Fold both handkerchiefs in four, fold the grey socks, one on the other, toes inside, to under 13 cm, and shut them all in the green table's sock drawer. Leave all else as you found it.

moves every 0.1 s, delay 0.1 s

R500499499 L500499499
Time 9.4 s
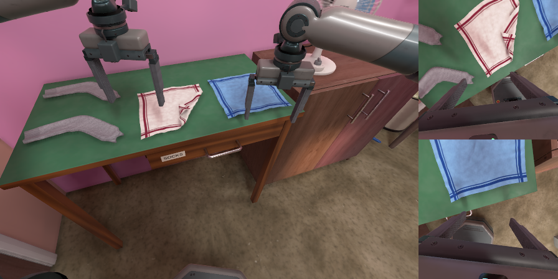C549 R548600358500600500599500488128e619543314 L452581354500600500599500488128e375526319 E506548

R500498499 L500497499
R501493499e499495501 L501493499e501495501
R501487499e499489501 L501487499e502488502
R501479499e499481501 L501480499e501481502
R500474499e499476501 L500474498e501476502
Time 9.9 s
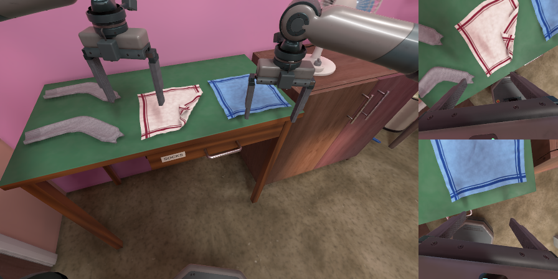C549 R548599358500600500599500488128e619542313 L452580354500600500599500488128e375526319 E506548

R500469499e499472501 L500468498e502472501
R500467499e499472501 L500467499e502472501
R500468499e499472501 L501468499e502472501
R500471499e499474501 L501471499e502474502
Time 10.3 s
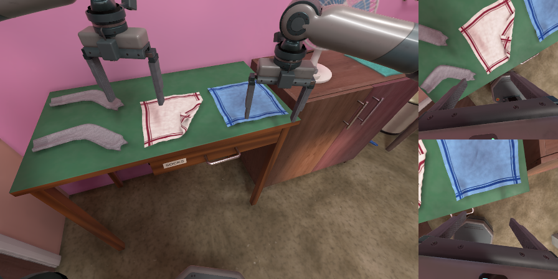C549 R548599358500600500599500488128e619542314 L452579354500600500599500488128e375526319 E506548

R500473499e499474501 L500472499e502474501
R500475499e499477501 L500475499e501476501
R500474499e499477501 L500475499e501476501
R501474499e499476501 L500474499e501476502
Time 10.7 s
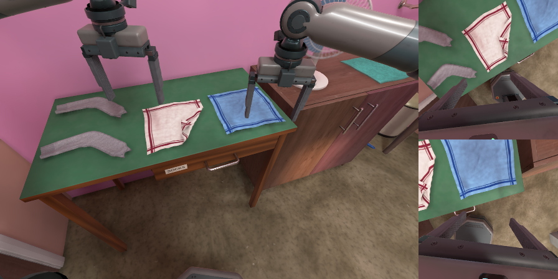C549 R548598358500600500599500488128e619542313 L452579354500600500599500488128e376525319 E506548

R501472499e499474501 L500472499e502475502
R501473499e499475501 L501473499e502475502
R500473498e499475501 L501473499e502475502
R500474499e499476501 L501474499e501475502
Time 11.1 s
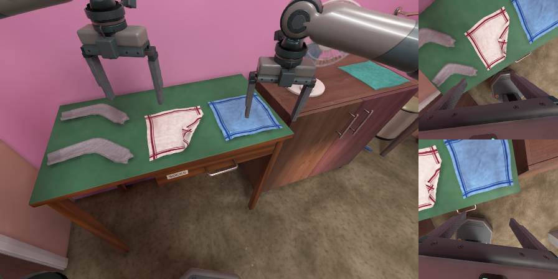C549 R548598358500600500599500488128e619542313 L452579354500600500599500488128e376525319 E506548

R500473499e499475501 L500473499e501474501
R500473499e499475501 L500473498e501475501
R500476499e499476501 L500475498e501476501
R500481498e500480501 L501480498e501479502
